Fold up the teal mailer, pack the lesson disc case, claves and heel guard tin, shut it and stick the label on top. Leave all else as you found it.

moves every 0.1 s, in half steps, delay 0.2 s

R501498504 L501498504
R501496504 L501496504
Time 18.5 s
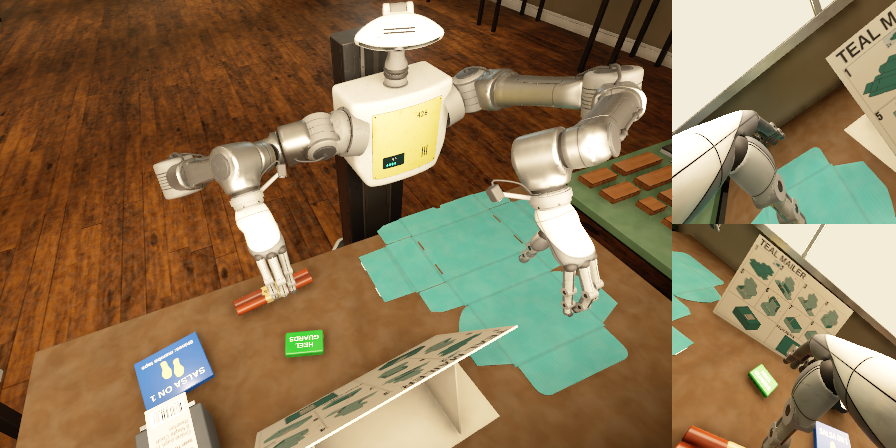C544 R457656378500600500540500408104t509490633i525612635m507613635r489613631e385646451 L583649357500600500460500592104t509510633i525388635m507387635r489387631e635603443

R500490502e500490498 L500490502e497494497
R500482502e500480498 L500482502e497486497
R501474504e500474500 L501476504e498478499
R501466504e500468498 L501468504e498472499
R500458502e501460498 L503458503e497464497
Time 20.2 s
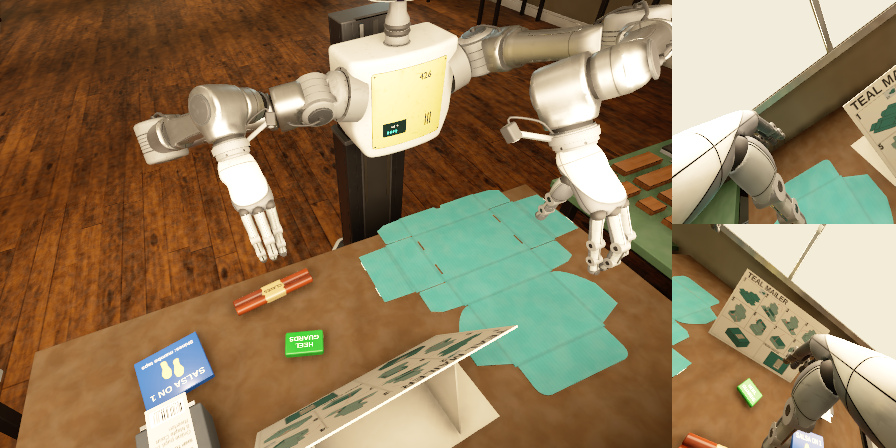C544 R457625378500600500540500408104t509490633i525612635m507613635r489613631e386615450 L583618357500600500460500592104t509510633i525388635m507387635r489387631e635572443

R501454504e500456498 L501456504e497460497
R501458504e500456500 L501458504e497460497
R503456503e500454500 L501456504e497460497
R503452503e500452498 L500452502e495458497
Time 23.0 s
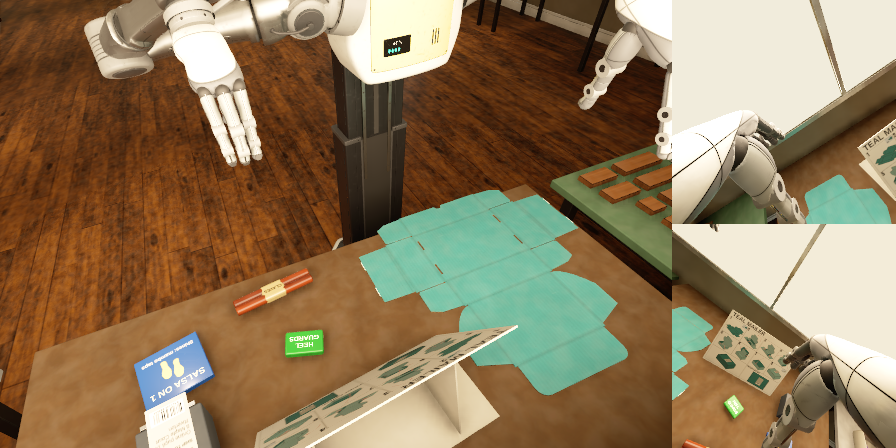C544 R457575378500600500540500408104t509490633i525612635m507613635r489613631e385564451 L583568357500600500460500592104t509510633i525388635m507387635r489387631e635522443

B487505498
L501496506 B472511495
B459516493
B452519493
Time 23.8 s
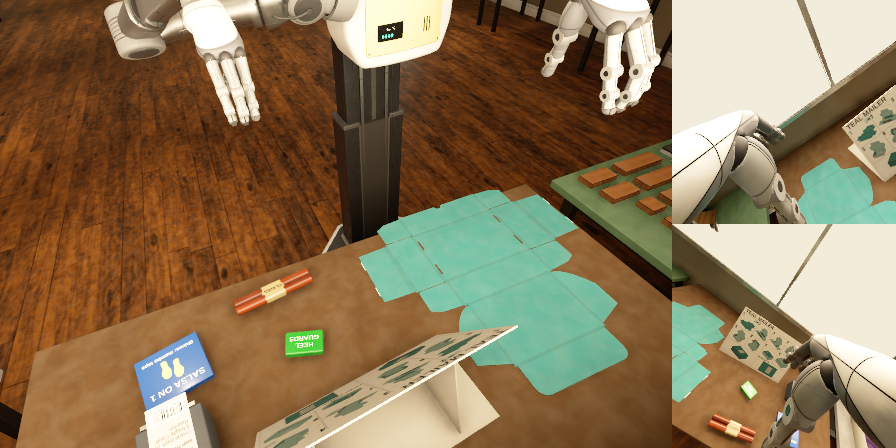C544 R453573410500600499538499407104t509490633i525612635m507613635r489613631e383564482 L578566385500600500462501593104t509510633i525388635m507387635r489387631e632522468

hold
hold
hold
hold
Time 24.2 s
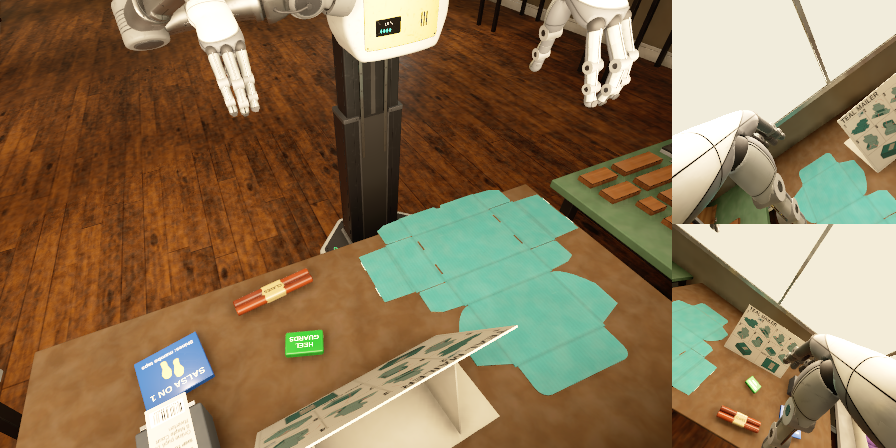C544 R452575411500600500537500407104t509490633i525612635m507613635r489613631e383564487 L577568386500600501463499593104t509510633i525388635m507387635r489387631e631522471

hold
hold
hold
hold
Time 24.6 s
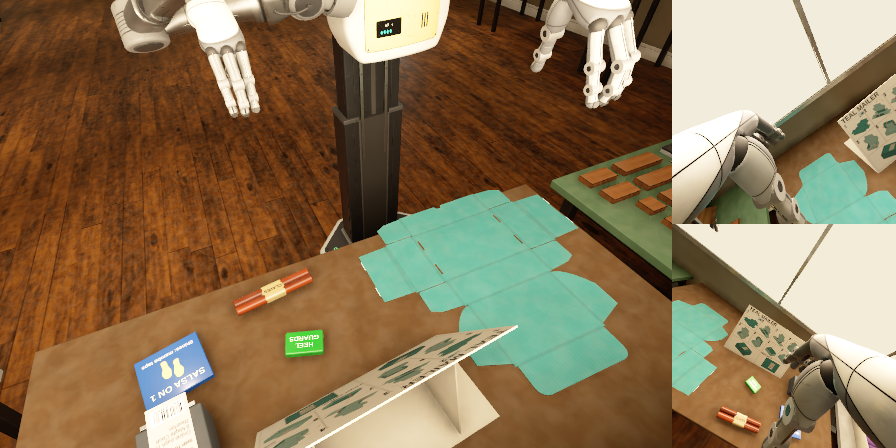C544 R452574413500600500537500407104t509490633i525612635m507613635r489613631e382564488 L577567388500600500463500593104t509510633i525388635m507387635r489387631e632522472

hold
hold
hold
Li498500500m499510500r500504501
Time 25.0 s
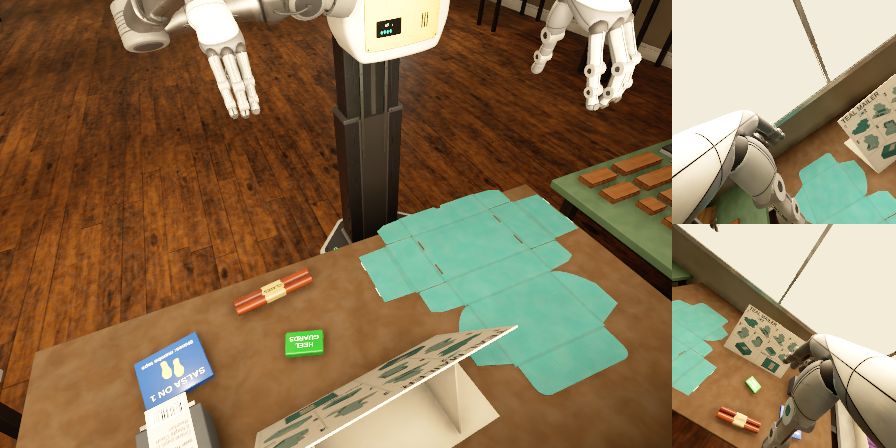C544 R452575411500600500537500407104t509490633i525612635m507613635r489613631e382564487 L577568386500600501463500593104t509510633i525388635m507387635r489387631e631522471

Li495500500m498537491r499525499
Li493500500m499559467r499561478
Li494500500m501551450r500564450
Li496500500m501528459r502540444
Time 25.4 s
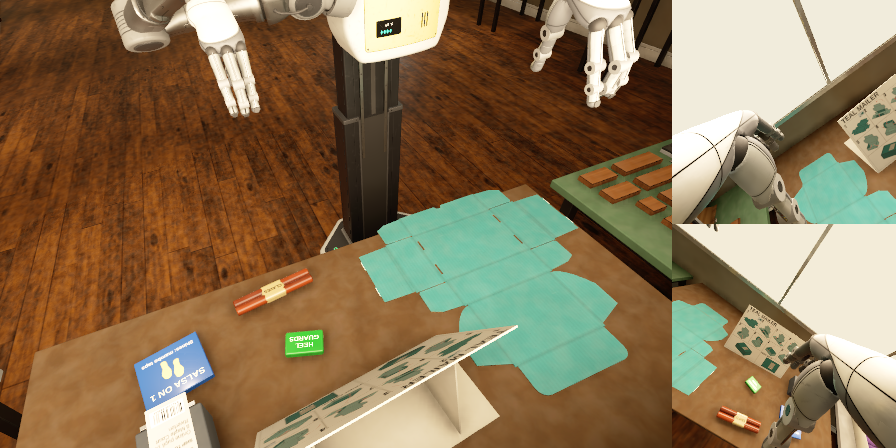C544 R452574412500600500537500407104t509490633i525612635m507613635r489613631e382564487 L577567387500600500463500593088t509510633i520388635m505425625r487417629e632522471

Lm501507480r502511462
Lm501502492r501501488
Lm501500495r500500496
Lm500500496
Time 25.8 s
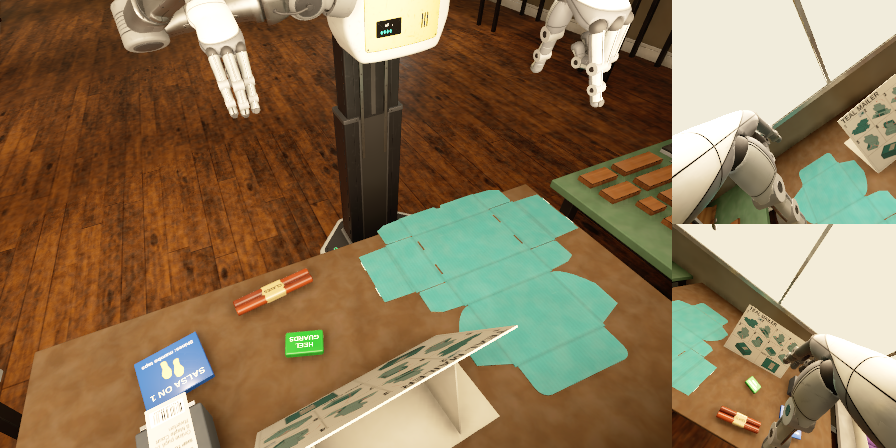C544 R452574412500600500537500407104t509490633i525612635m507613635r489613631e382564487 L577567387500600500463500593073t509510633i516389635m506453584r489457574e632522471

Ri498500500m499490500r500496501
Ri495500500m498463491r499475498
Ri493500500m499441467r499439478
Ri494500499m501449450r500437450
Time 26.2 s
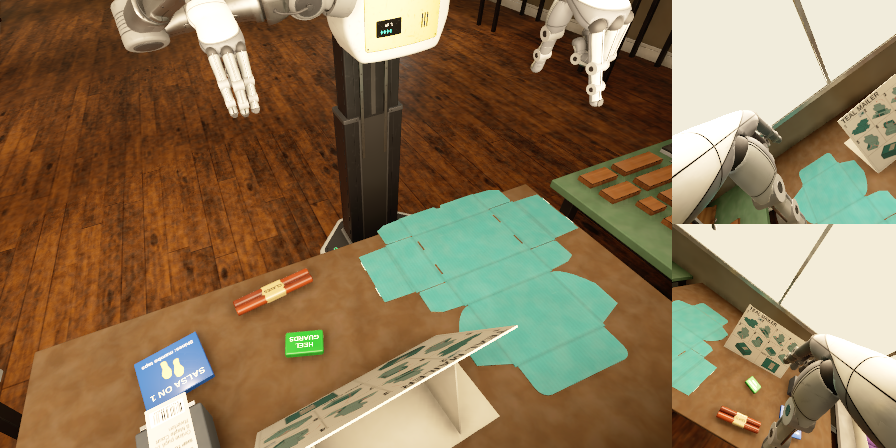C544 R452574412500600500537500407100t509490633i523612635m505599634r488606632e382564487 L577567387500600500463500593073t509510633i516390635m506453580r489457572e632522471

Rm501472459r502460445
Rm501493480r502489462
Rm501498493r501501487
Rm501500495r500500495
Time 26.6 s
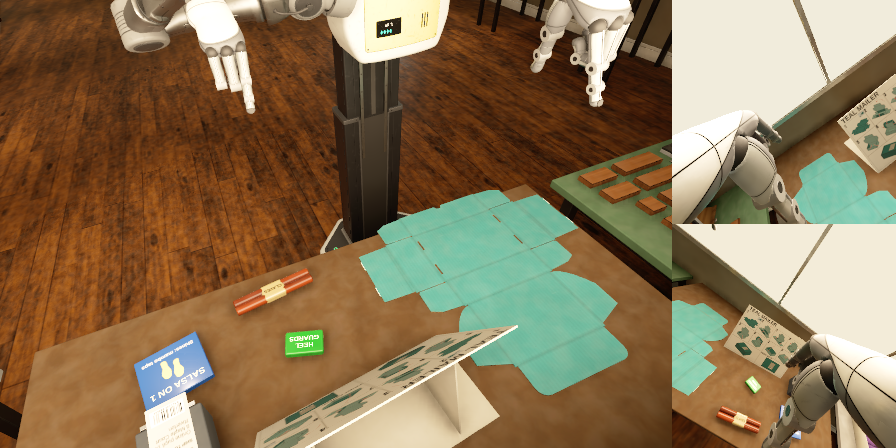C544 R452574412500600500537500407072t509490633i517608636m506547585r489543576e382564487 L577567387500600500463500593073t509510633i516390635m506453580r489457572e632522471

Rr500500498
Rm500500498 L495502505501500504500
L484510512501498514500
L469518518503498528500e512520499
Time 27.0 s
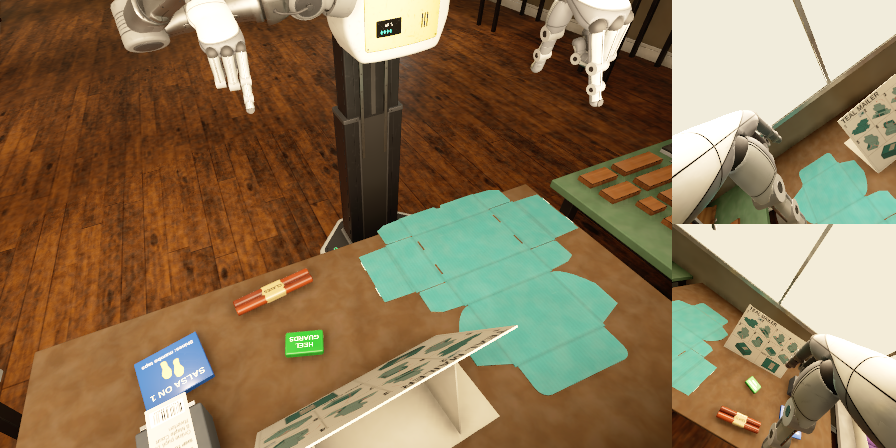C544 R452574412500600500537500407072t509490633i517608636m507547580r489544571e382564487 L577568387499600501463499593073t509510633i516390635m506453580r489457572e632522471

L453522526506496542500e519526502
L438522535509492553500e523534503
L427518546514486567500e532546505
L418508554521482581500e536558506
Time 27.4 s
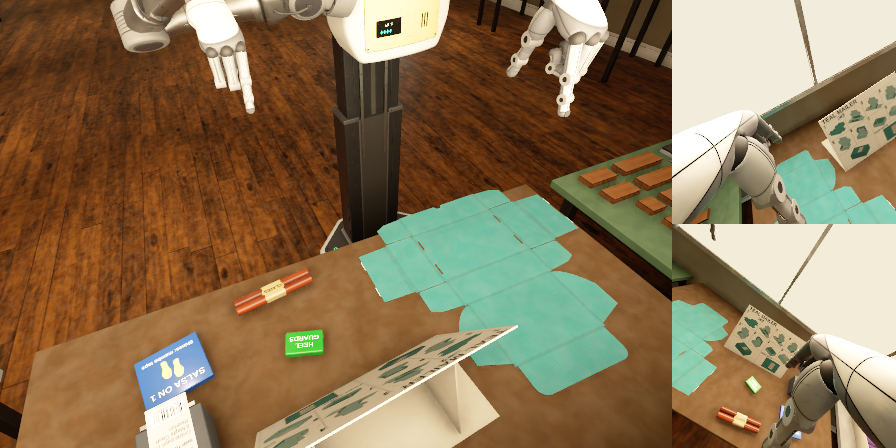C544 R452574412500600500537500407072t509490633i517608636m507547580r489544571e382564487 L566572392472596504461485591073t509510633i516390635m506453580r489457572e636527472

L416492561530476594500e542560513
L421470566541468601500e548568519
L433446565555462608500e548580521
L454424558567456616500e552588529
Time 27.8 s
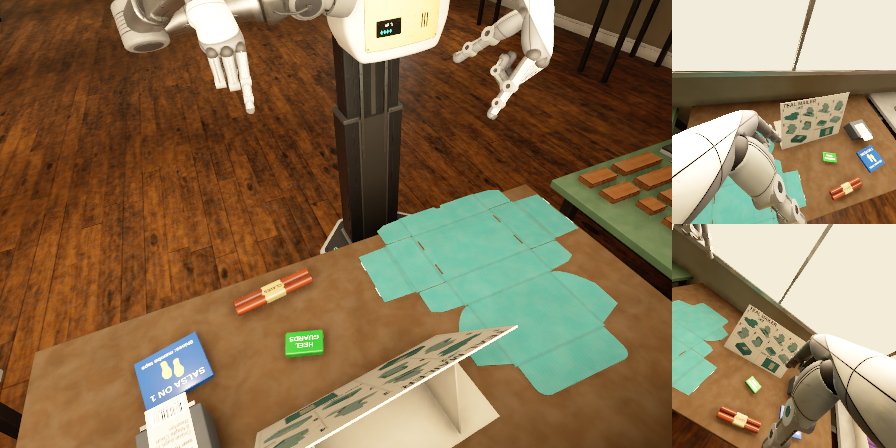C544 R452575412500600500537500407072t509490633i517608636m507547580r489544571e382564487 L545570404419558509469444577073t509510633i516390635m506453580r489457572e645539475

Re498494500 L481398541577450626500e552588537
L517384521591448631500e552592545
Re501502494 L557386497596448629500e546590549
L590402479598450627500e543584551
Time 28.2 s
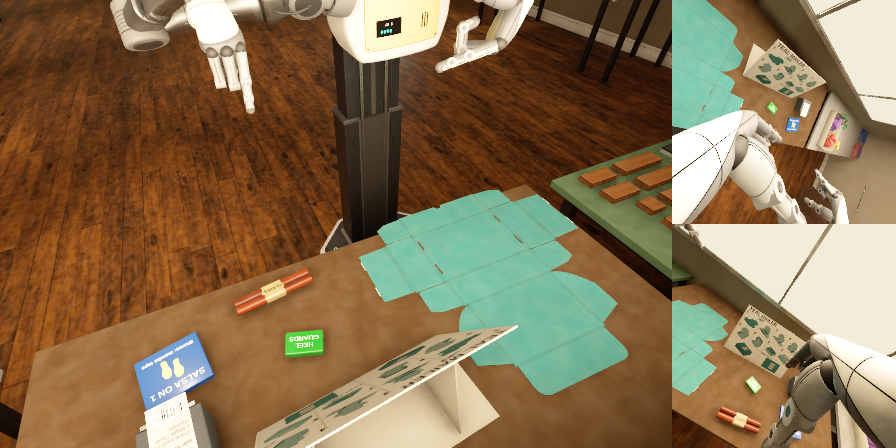C544 R452575412500600500537500407072t509490633i517608636m507547580r489544571e382564488 L539547411405475482519406529073t509510633i516390635m506453580r489457572e656554483

L615436466599452624500e537584553
L637476461603454622500
L648518465605454621500
L647560477606456617500
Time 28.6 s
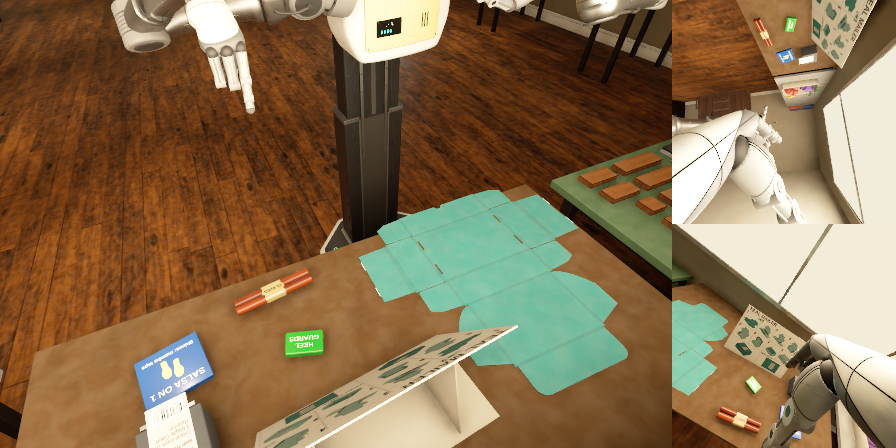C544 R452574412500600500537500407072t509490633i517608636m507547580r489544571e382564487 L564531401464449422587452491073t509510633i516390635m506453580r489457572e665568495

L636596492604456611500e523568562
L620624513601456604500e519566563
L599644534596454594500e517556562
L581650557592452585500e517542562
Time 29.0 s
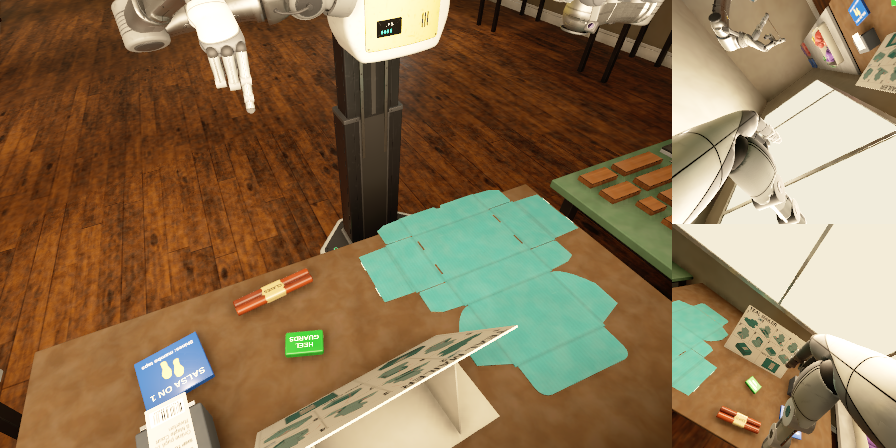C544 R452574412500600500537500407072t509490633i517608636m507547580r489544571e382565487 L595552398512514402594531516073t509510633i516390635m506453580r489457572e671580509

L563648574587454574500e514534558
L547640587583456563500e513526554
L535626596576458550500e509520547
L526608599567460540500e508514541
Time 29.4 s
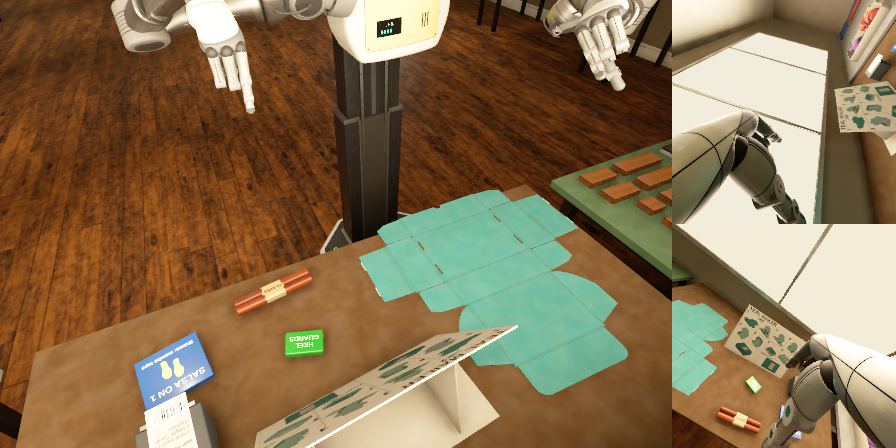C544 R452574412500600500537500407072t509490633i517608636m507547580r489544571e382564487 L608582410514571431560549563073t509510633i516390635m506453580r489457572e673587519

L518590594559464531500e506510535
L512572586551468523500e506504527
L509556572541474515500e505502519
L507538556529482510500e501502514
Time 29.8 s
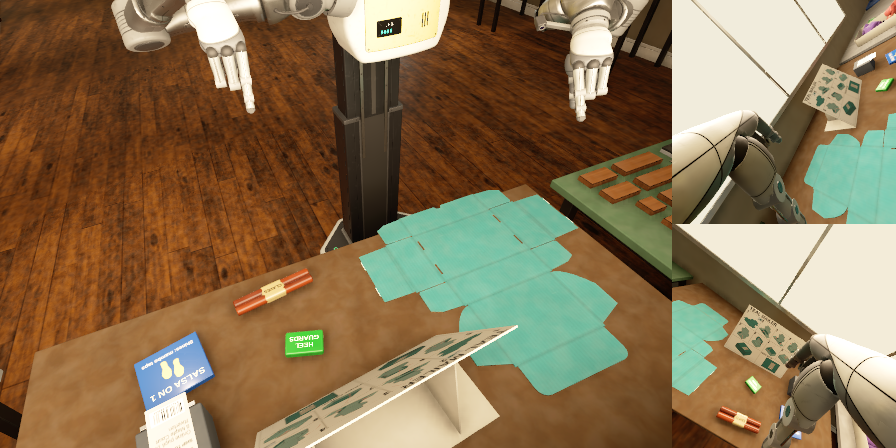C544 R452574412500600500537500407072t509490633i517608636m507547580r489544571e382564487 L612607434502597476524523594073t509510633i516390635m506453580r489457572e675591531

L505522538520490506500e499502506
L503510520511494502500e500498500
hold
hold
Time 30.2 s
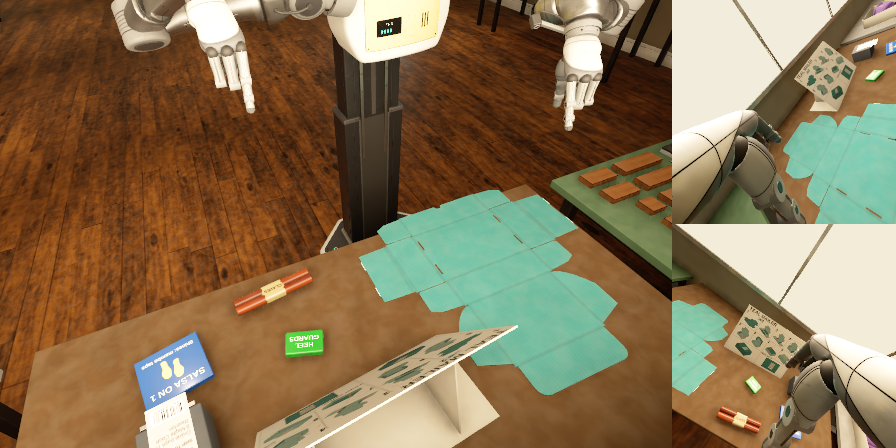C544 R452574412500600500537500407072t509490633i517608636m507547580r489544571e382564487 L613613443499600491514509599073t509510633i516390635m506453580r489457572e676592534

hold
L501498504
hold
L502498508
hold
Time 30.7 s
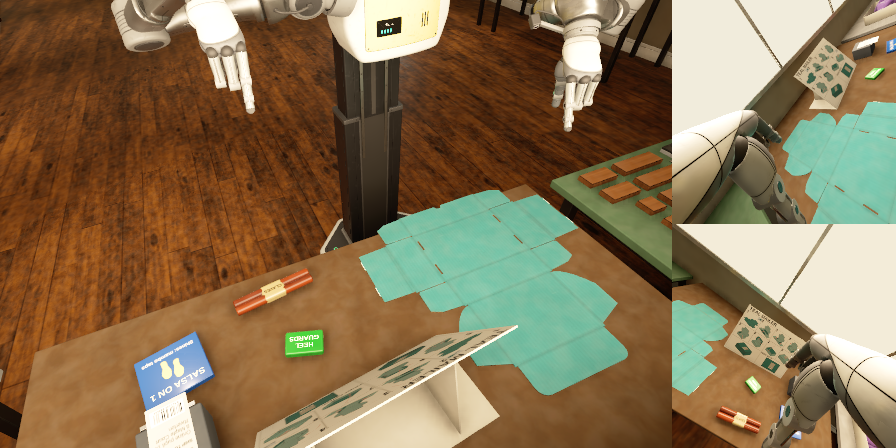C544 R452574412500600500537500407072t509490633i517608636m507547580r489544571e382564487 L613613443499600491514509599073t509510633i516390635m506453580r489457572e676592534

hold
hold
R527532494498490499500t500504501i499501500 L485536495502516500500
R554564483497478497500t501508501i499497500 L468576487502532500500
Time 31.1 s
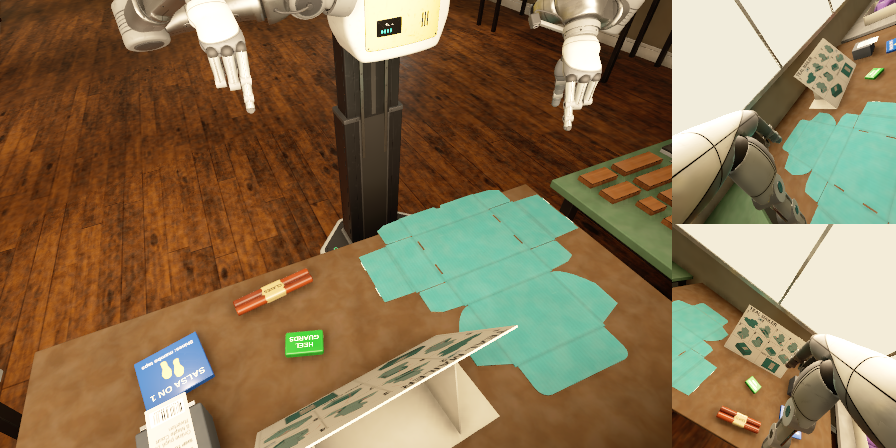C544 R452574412500600500537500407072t509490633i517608636m507547580r489544571e382564487 L613613443499600491514509599073t509510633i516390635m506453580r489457572e676592534

R564578477497474495500t502511501i500493500 L460596481502538500500
R566578476497474495500t502511500i500490500 L460594481502536500500
R565578478495474495500t502509500i500490499 L459594483500536500500
R565578480494474493500t502509497i500490496 L459594485500538500500
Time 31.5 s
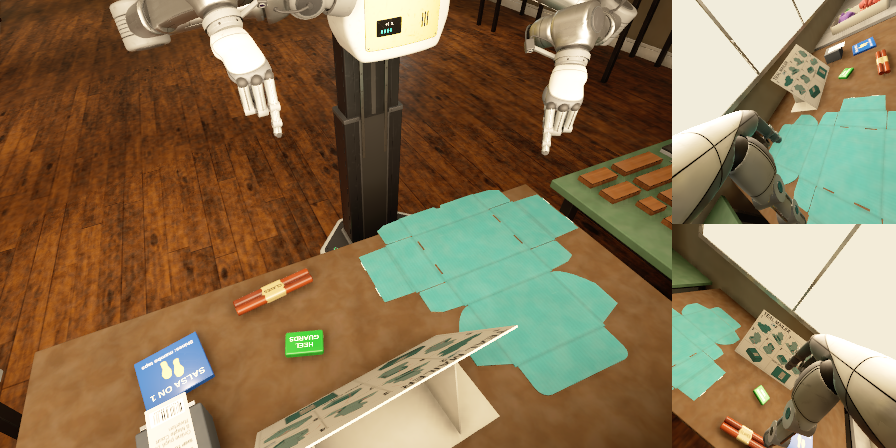C544 R464590407502600499552498415057t510501634i516600636m507547580r489544571e384563484 L605631439498600494538506592073t509510633i516390635m506453580r489457572e672600532

R565576480494474491500t502509493i500490492 L459594485500538500500
R565576478494474493500t503510490i500490490 L461594483500538500500
R563578479496474493500t502510491i500491492 L461594483502538500500
R565578478496474493500t502510494e526564445 L460594481502536500500
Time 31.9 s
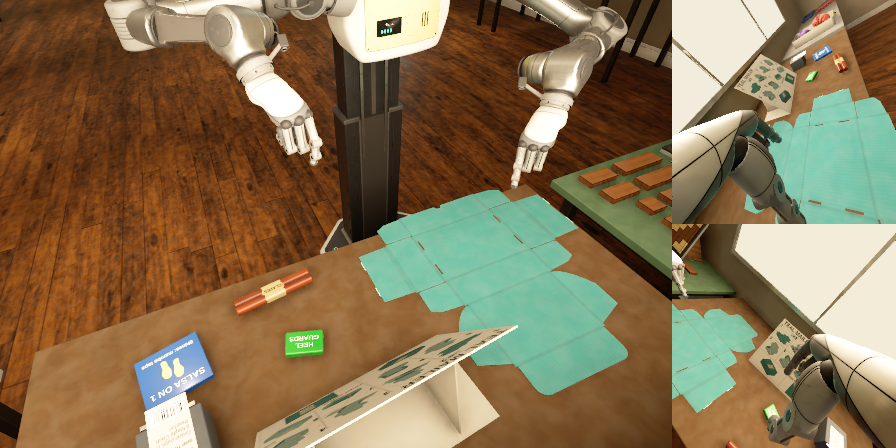C544 R478606402506600498567494426037t513514628i516586628m507547580r489544571e387559475 L596652436498600496562505579073t509510633i516390635m506453580r489457572e667606527

R564578477494474491500t501504497i500496498e535602447 L459592481500536500500
R564576477494474493500t500499499i500497499e540610451 L459592483500538500500
R567576480494474493500t500498500i501497500e545598454 L461592483500538498500
R569578479494472493500i500498500e551590455 L464588486500534500500
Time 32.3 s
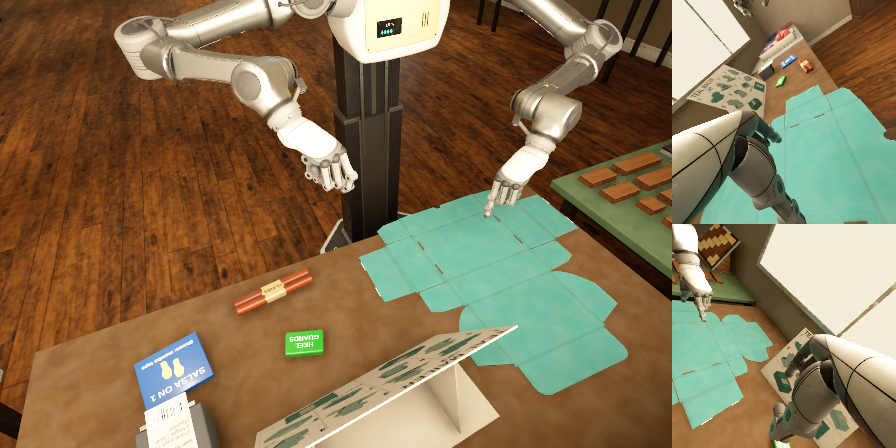C544 R492623397511599497580490440027t515521622i517580623m507547580r489544571e393576464 L588672431497600498581503559073t509510633i516390635m506453580r489457572e660610516

R567576478494472493500t500503500 L477552491500520500500
R567576478497474495500t501504500
R567576480497474495500t499500500i500499500 L501498504
R567576480494474493500t500503500i501496499m500500499r500500499 L501498506500500500500
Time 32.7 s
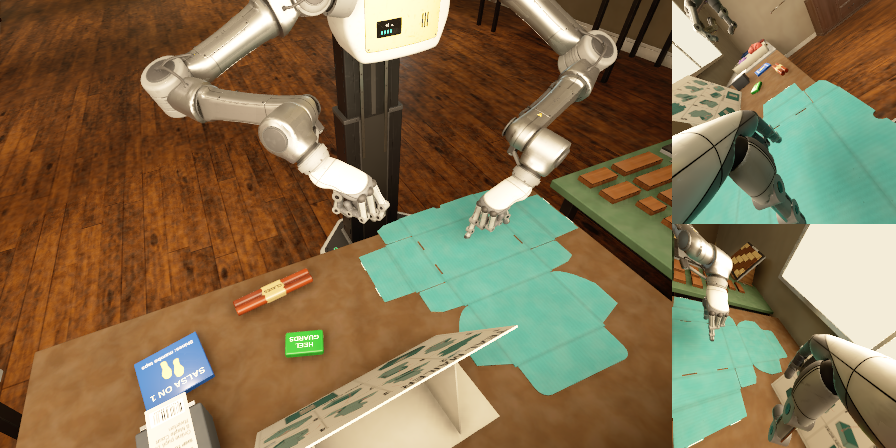C544 R506640391515599498589485458025t515521622i517578624m507547580r489544571e404592455 L583684428498600499589502545073t509510633i516390635m506453580r489457572e654612509

R565578478494474493500t500501500i500500499m500499500r500499500
R564578477495476495500t500503500i500499500m500500499r500499500
R566578476495476495500t500501500i499502501m500500501r500500501
R564576477495474495500i500501501
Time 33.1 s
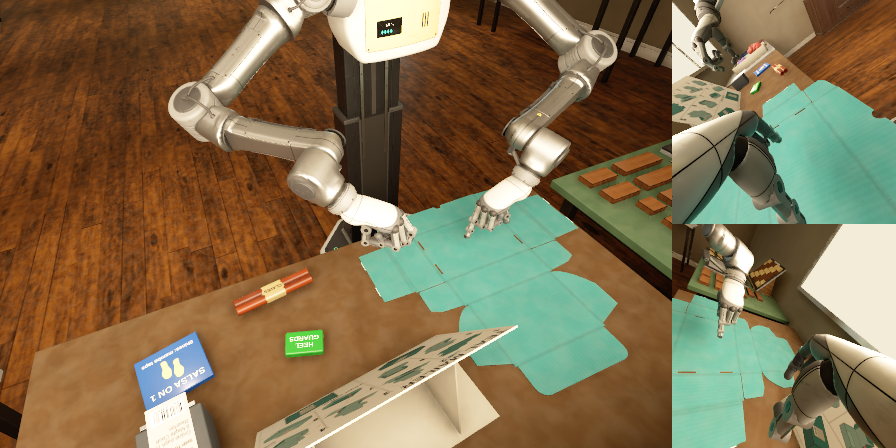C544 R520657386520598499595480476022t515523622i517576623m507547580r489543571e418603447 L583684429498600499589502545073t509510633i516390635m506453580r489457572e654612509

R565576478495474495500
R565576478495474497500
R564576477497476497500
R560568477497478495500
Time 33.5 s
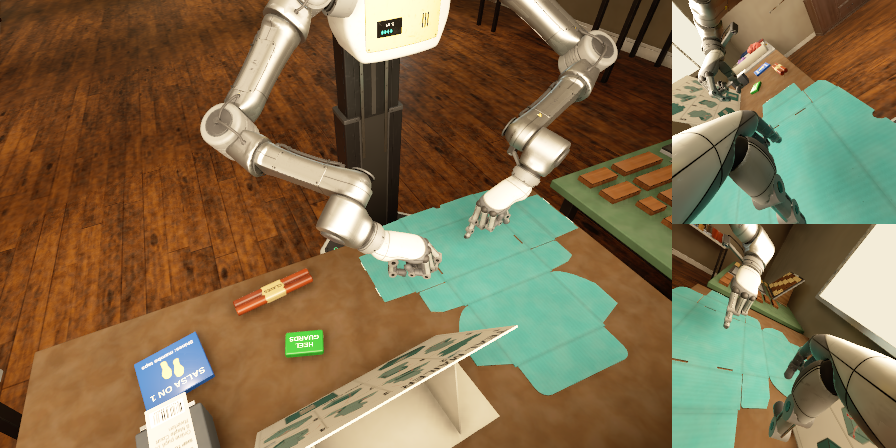C544 R534675381524597500597476495022t515524622i517577624m507547581r489543572e437612439 L583684429498600499589502545073t509510633i516390635m506453580r489457572e654612509

R538542489495486497500
R514512499
hold
hold
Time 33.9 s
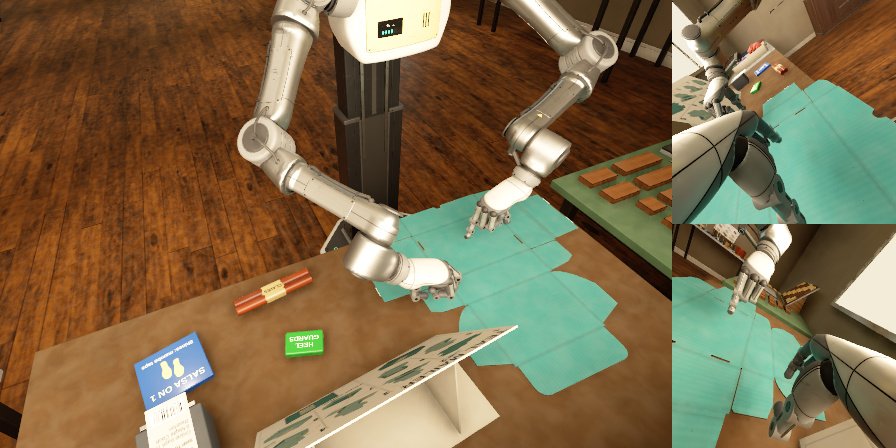C544 R543685378526597502596474506022t515524622i517577624m507547581r489543572e451617436 L583684429498600499589502545073t509510633i516390635m506453580r489457572e654612509

R499498502500500500500
hold
L502500500
L500500498
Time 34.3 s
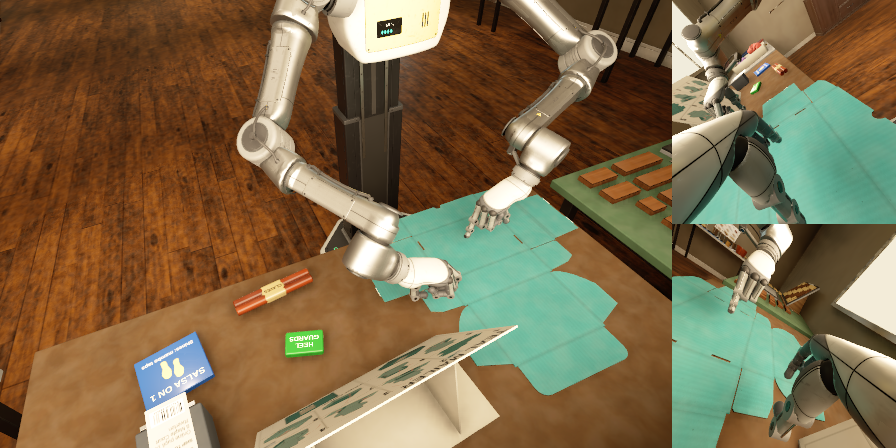C544 R542684378526597502596474506022t515524622i517577624m507547581r489543572e451617436 L583684429498600499589502545073t509510633i516390635m506453580r489457572e654612509

hold
hold
hold
R499524502 L501518504
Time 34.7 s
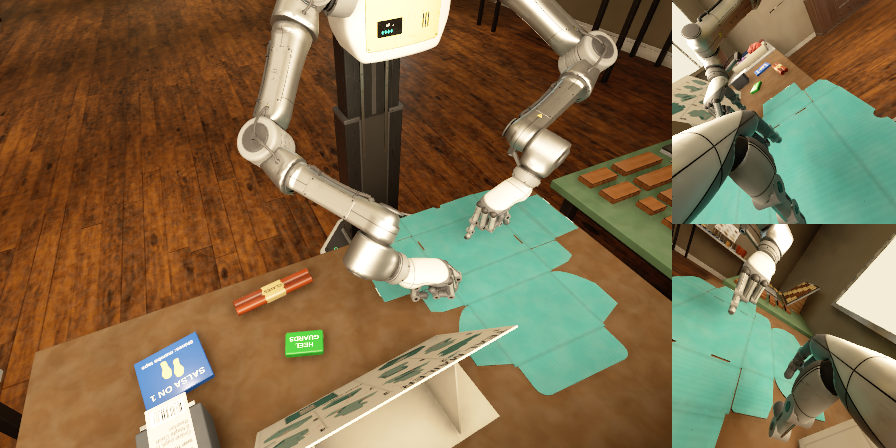C544 R542684378526597502596474506022t515524622i517577624m507547581r489543572e451617436 L583684428498600499589502545073t509510633i516390635m506453580r489457572e654612508

R499548504 L503536503
R501538506 L503542503
L503534503
R499498502 L501528504
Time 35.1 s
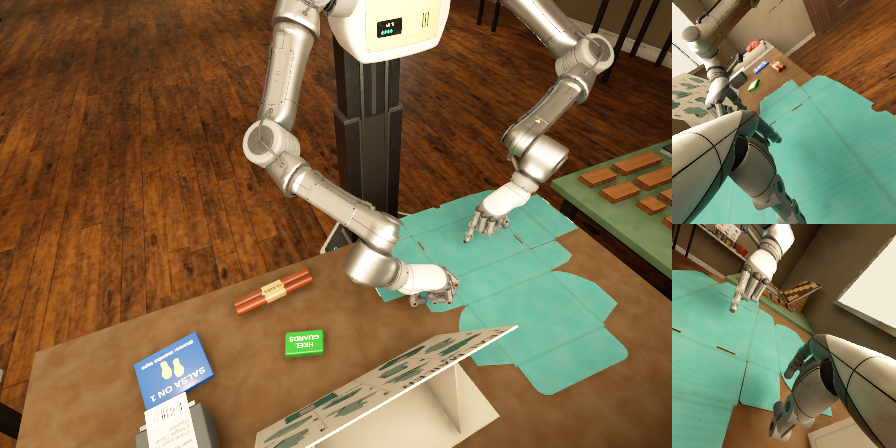C544 R542691378526597502596474506022t515524622i517577624m507547581r489543572e454620438 L583691428498600500589502545073t509510633i516390635m506453580r489457572e652615509

L501524504
L501520504
L501516504
hold
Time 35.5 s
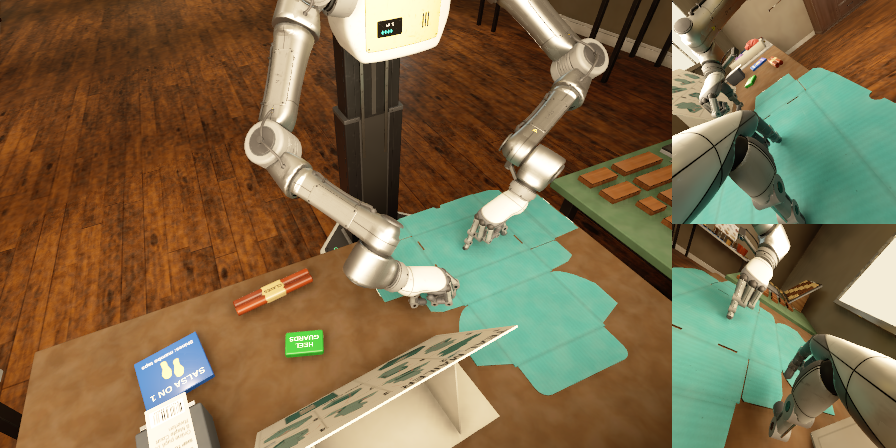C544 R542691378526597501596474506022t515524622i517577624m507547581r489543572e454620438 L583695429498600499589502545074t509511633i516390635m506453580r489457572e651617509

Lt500498501i500497499
Lt500497501
Li500497499
L503514505i500497499
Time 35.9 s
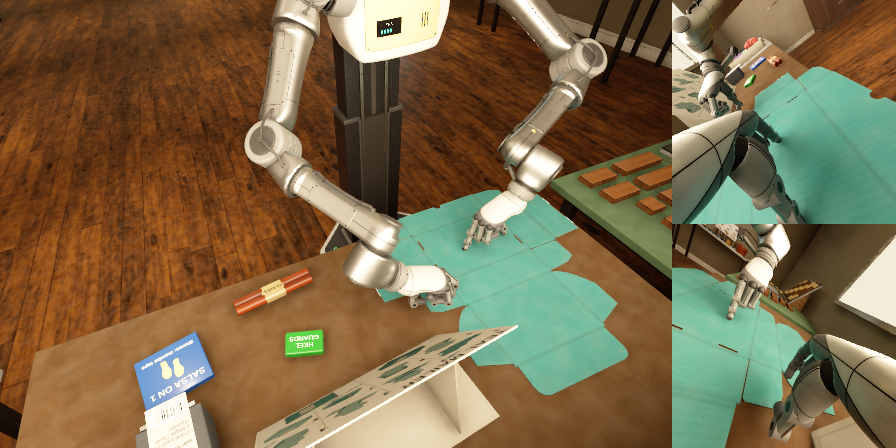C544 R542691378526597502596474506022t515524622i517577624m507547581r489543572e454620437 L583695429499600499589501545075t509511633i516389635m506453580r489457572e650617508

Lt500497501i500497499
hold
R500496502 Li500497499
Lt500497501
Lt500496501
hold
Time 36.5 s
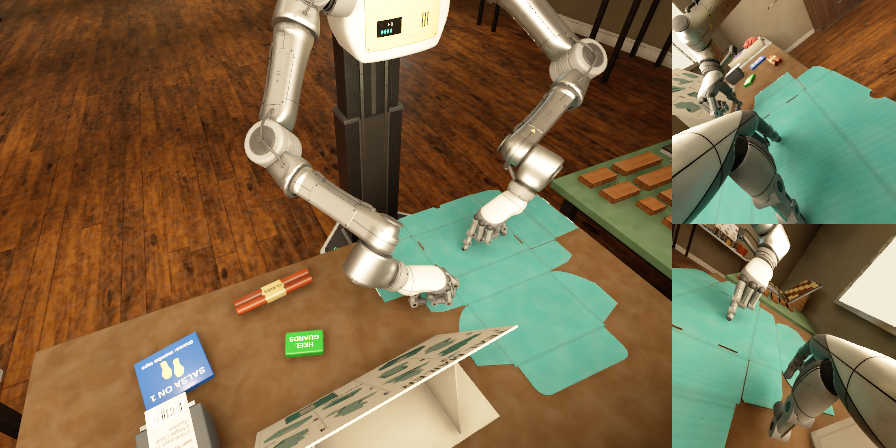C544 R542691378526597501596474506022t515524622i517577624m507547581r489543572e454620437 L583695429499600499589501545075t509511633i516388634m506453580r489457572e650617508

hold
R502514501 L503520503
R504528501 L503524503
R504530501 L503524505t501494502
R504522499
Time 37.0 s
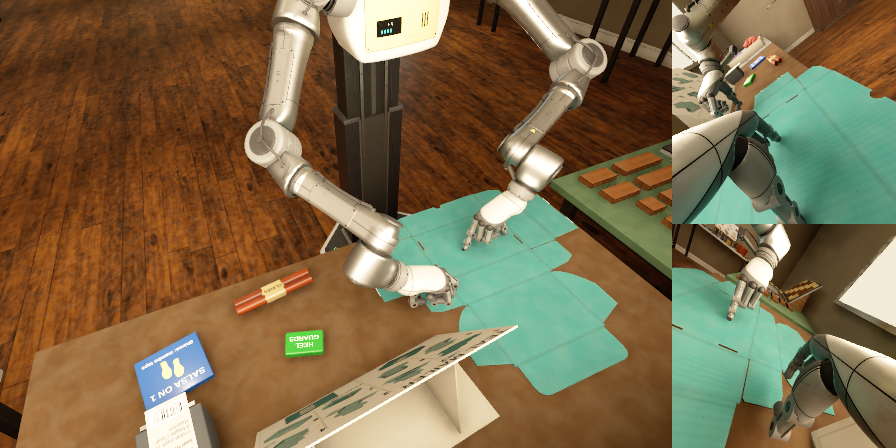C544 R542693379526597502596474506022t515524622i517577624m507547581r489543572e456621438 L583696428500600499589501545076t508512632i516387634m506453580r489457572e650617508

R506512501
R513504503 Lt501493502i501498499
R516504506 L503524505
R514502507
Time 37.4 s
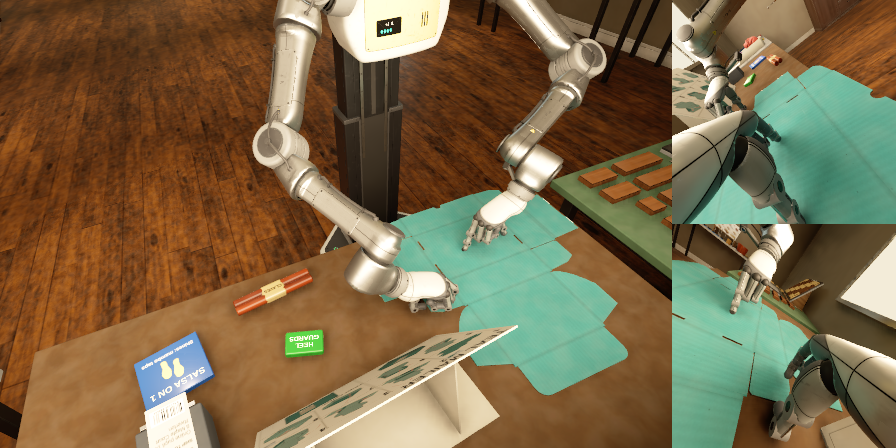C544 R543697379526597501596474506022t515524622i517577624m507547581r489543572e459622438 L583696428500600499589501545076t509512633i516387634m506453580r489457572e650617508

R512502505 Lt501492502
R512502505
R510502506t501504501 Lt501491503
R507500504 Lt501490503
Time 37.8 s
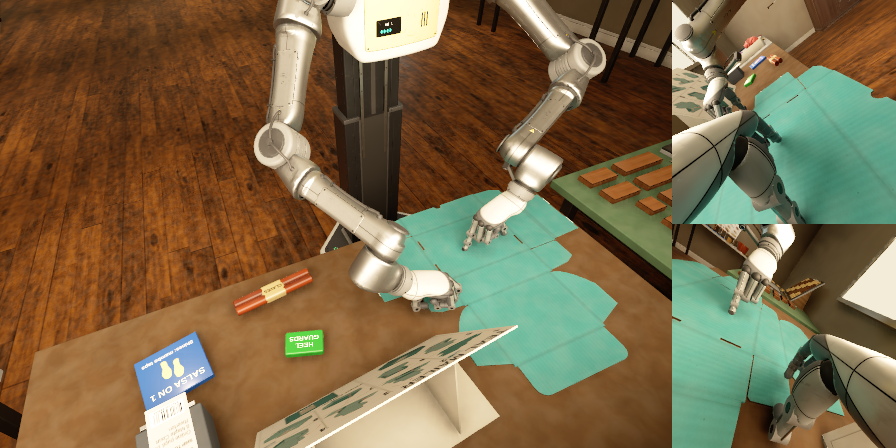C544 R544696379525597501597475506025t515521622i517577624m507547581r489543572e459622438 L583696428499600499589501545076t508513632i517389635m506453580r489457572e650617508

Rt501507501 Li500496499
R507500504t501507500 Lt501489503
R507500504t502508500
R507498504t502509499 Lt501489503
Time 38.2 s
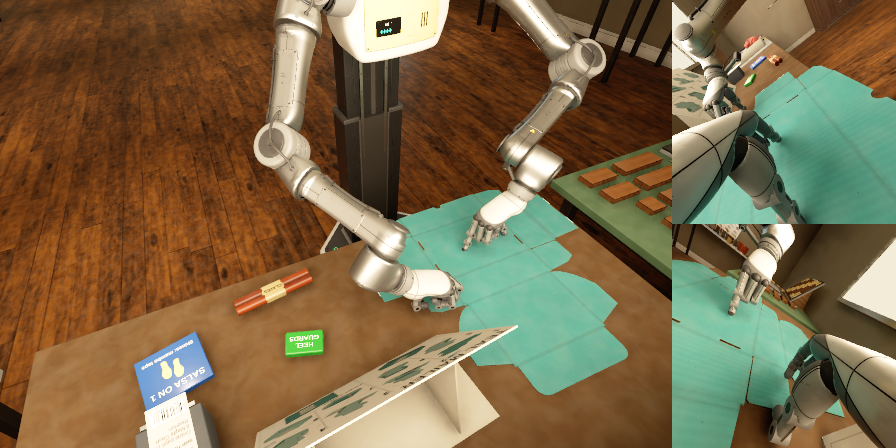C544 R545696379525597501597475506027t515520623i517577624m507547581r489543572e459622438 L583696428499600499589501545076t509512632i517388634m506453580r489457572e650617508

R507494504t502510499
R507490504t502510498 Lt502489503
R507484504t502511498 Lt502488503
R510480506t502512498
R512476505t502512497
